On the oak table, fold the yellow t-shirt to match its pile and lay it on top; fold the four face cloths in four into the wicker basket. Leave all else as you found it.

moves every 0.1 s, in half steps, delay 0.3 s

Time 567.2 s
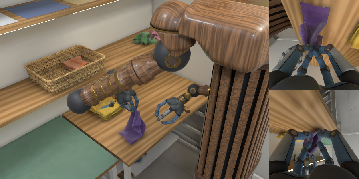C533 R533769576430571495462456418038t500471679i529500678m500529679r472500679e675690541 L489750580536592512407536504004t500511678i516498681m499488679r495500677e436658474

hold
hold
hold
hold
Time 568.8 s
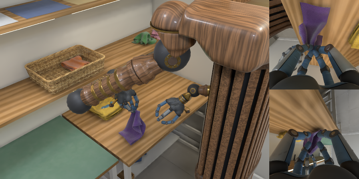C533 R533769576430571495462456418038t500471679i529500678m500529679r472500679e675690541 L489750580536592512407536504004t500511678i516498681m499488679r495500677e436658474

hold
hold
hold
hold
hold
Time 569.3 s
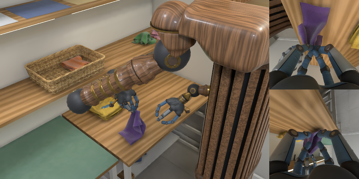C533 R533769576430571495462456418038t500471679i529500678m500529679r472500679e675690541 L489750580536592512407536504004t500511678i516498681m499488679r495500677e436658474

hold
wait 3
R494496496494502500500t500499500i501500500m500501500r498500500
R486494494488504502500t500497500i503500500m500503500r497500500
R480494494484504502500r497500500
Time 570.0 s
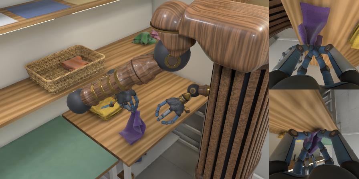C533 R533769576430571495462456418038t500471679i529500678m500529679r472500679e675690541 L489750580536592512407536504004t500511678i516498681m499488679r495500677e436658474

R478494494480506502500
R476492492478506502500
R474492492476506502500
R472492492474508502500
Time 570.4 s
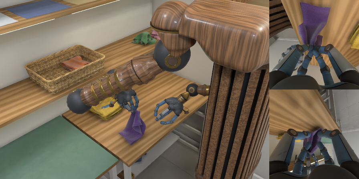C533 R530768576429570491461450423042t500469679i531500678m500531679r469500679e673691542 L489750580536592512407536504004t500511678i516498681m499488679r495500677e436658474

R472490492472508502500
R470490492472506502500
R470492492472506502500
R472492490474508502500
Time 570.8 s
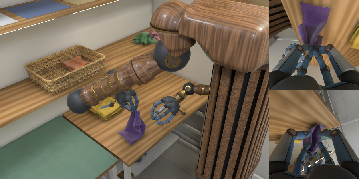C533 R524767574427566482458436436044t500468679i532500679m500532679r468500679e668695544 L489750580536592512407536504004t500511678i516498681m499488679r495500677e436658474

R474492492476508502500
R476492492476506502500
R478492492478504502500
R482494494482504500500
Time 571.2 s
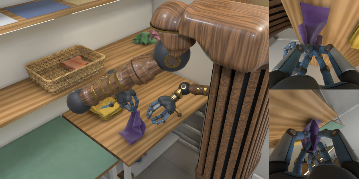C533 R517765572425560473456423454044t500468679i532500679m500532679r468500679e661698544 L488750580536592512407536504004t500511678i516498681m499488679r495500677e436658474

R484494496486504500500
R492498496
hold
hold
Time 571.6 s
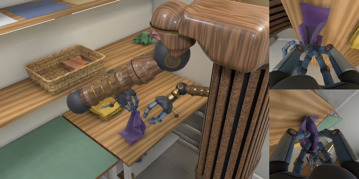C533 R512763570423554466455417469044t500468679i532500679m500532679r468500679e655700545 L488750580536592512407536504004t500511678i516498681m499488679r495500677e436658474

hold
R494502496t500502500i499500500m500499500r501500500
R488506494t500507497i490500496m500489496r511500496
R482508490t500502500i499500500m500498500r502500500
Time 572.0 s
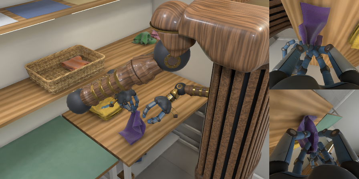C533 R511763570423553465454416472044t500468679i532500679m500532679r468500679e654701544 L488750580536592512407536504004t500511678i516498681m499488679r495500677e436658474

R480510488t500504499i494500498m500494498r506500498
R480512488t500512495i484500492m500484492r516500492
R478512490t500499500i501500500m500500501r500500501
R478512490t500505498i493500497m500492497r508500497
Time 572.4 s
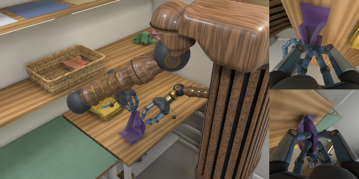C533 R508764568423553465455416472035t500472678i527500677m500526677r474500677e652702545 L488750580536592512407536504004t500511678i516498681m499488679r495500677e436658474

R480510488t500493504i510500506m500510505r490500505
R482508490
R486508492
R494504496
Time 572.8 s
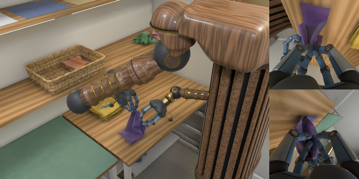C533 R503767566423553465454416472022t500477676i520500674m500519675r481500675e648703545 L488750580536592512407536504004t500511678i516498681m499488679r495500677e436658474

Rr498500501
hold
hold
hold
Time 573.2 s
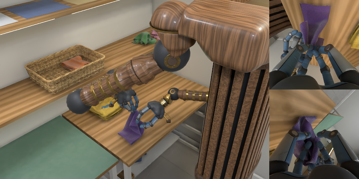C533 R500769565423553465454416472035t500472679i528500679m500527678r473500678e645704545 L488750580536592512407536504004t500511678i516498681m499488679r495500677e436658474

hold
hold
hold
hold
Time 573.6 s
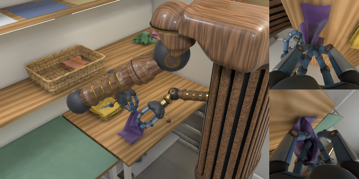C533 R500769565423553465454416472035t500472679i528500679m500527678r473500679e645704545 L488750580536592512407536504004t500511678i516498681m499488679r495500677e436658474

R502500498t500505500i495500500m500496501r505500500
R504500496
R506500496t500505500i495500500m500495500r505500500
Rt500503499i496500498m500495498r504500498
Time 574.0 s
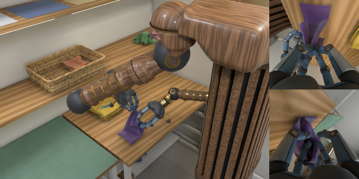C533 R500769565423553465454416472035t500472679i528500679m500527678r473500679e645704545 L488750580536592512407536504004t500511678i516498681m499488679r495500677e436658474

R504500498t500510495i486500493m500486493r514500493
R504500496t500502499i497500499m500496499r503500499
R506502496t500506497i491500496m500491496r509500496
Rt500508496i488500493m500487493r512500493
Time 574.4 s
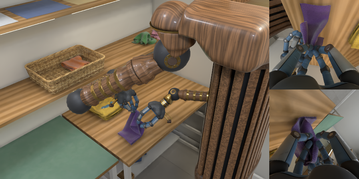C533 R501769565423553466454416472023t500478678i522500678m500521678r479500678e646704545 L488750580536592512407536504004t500511678i516498681m499488679r495500677e436658474

R504500498t500497502i505500503m500505503r495500503
Rm499509505r491501505
Rm499511505r490501506
Rm500505502r495500502
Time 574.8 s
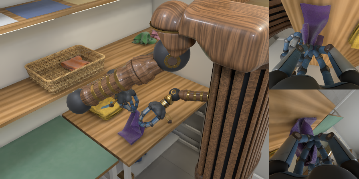C533 R502770564423553466454416472005t500487674i511499673m501512674r488499674e647704545 L488750580536592512407536504004t500511678i516498681m499488679r495500677e436658474

Rm500501500r499500500
hold
Rr501500500
hold
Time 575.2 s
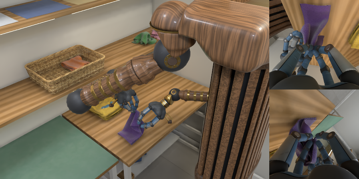C533 R502770564423553465454416472022t500480678i520500678m500522679r478500679e647704545 L488750580536592512407536504004t500511678i516498681m499488679r495500677e436658474

hold
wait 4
R502498500496498502500t500498500i502500500m500501500r498500500
R504498500492494506500
R504500502492490506500
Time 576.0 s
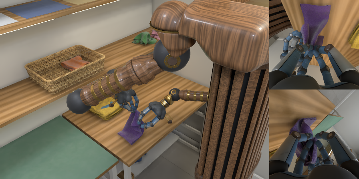C533 R502770564423553465454416472022t500480678i520500678m500521679r479500679e647704545 L488750580536592512407536504004t500511678i516498681m499488679r495500677e436658474

R504502502490490506500
R504500502488488508500
R502500504488488510500
R496500502488488508500
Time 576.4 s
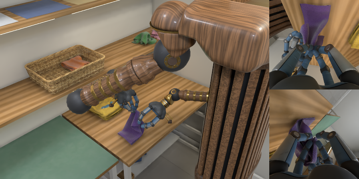C533 R502769565423549460458413474025t500478678i522500678m500522679r478500679e645704546 L488750580536592512407536504004t500511678i516498681m499488679r495500677e436658474

R492500502488488508500
R488500502490488508500
R484502502492490506500
R484502500492492504500
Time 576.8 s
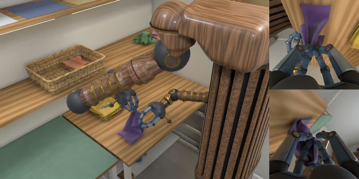C533 R502769565424540449466408479025t500478678i522500679m500522679r478500679e638706547 L488750580536592512407536504004t500511678i516498681m499488679r495500677e436658474

R488500500494494504500
R494500498
R498498500
hold
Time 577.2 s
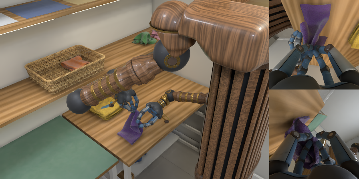C533 R499770565426532441472405483025t500478678i522500679m500522679r478500679e628708548 L488750580536592512407536504004t500511678i516498681m499488679r495500677e436658474

hold
hold
hold
hold
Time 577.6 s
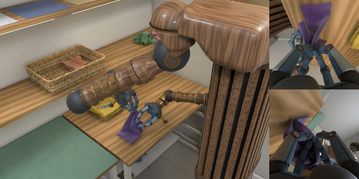C533 R498769565427531440473405484025t500478678i522500679m500522679r478500679e626708548 L488750580536592512407536504004t500511678i516498681m499488679r495500677e436658474

hold
hold
R504498496t500499500i502500500m500502500r499500500
R504496494t500493500i507500500m500507500r493500500
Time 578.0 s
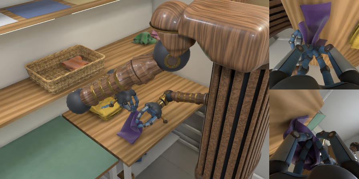C533 R498770565427531440473405484025t500478678i522500679m500522679r478500679e626708548 L488750580536592512407536504004t500511678i516498681m499488679r495500677e436658474

R504496494t500492500i508500500m500508500r492500500
R504494494m500507500
R504494494
R504496492
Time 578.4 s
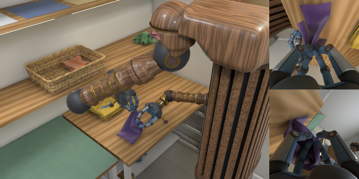C533 R498769565427531440473405484032t500474678i526500678m500526679r475500679e626708548 L488750580536592512407536504004t500511678i516498681m499488679r495500677e436658474

R506496492
R506496494
R504496496
hold
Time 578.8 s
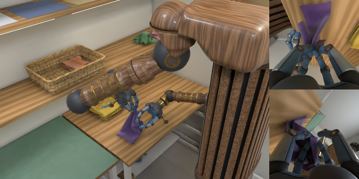C533 R499769563427531440473405484041t500470678i530500678m500531679r470500679e628708548 L488750580536592512407536504004t500511678i516498681m499488679r495500677e436658474

hold
hold
hold
hold
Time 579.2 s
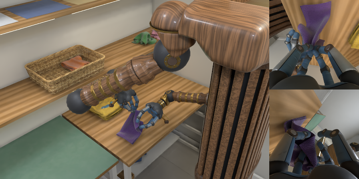C533 R499768563427531440473405484042t500470678i530500679m500531679r470500679e629708548 L488750580536592512407536504004t500511678i516498681m499488679r495500677e436658474

hold
hold
hold
hold
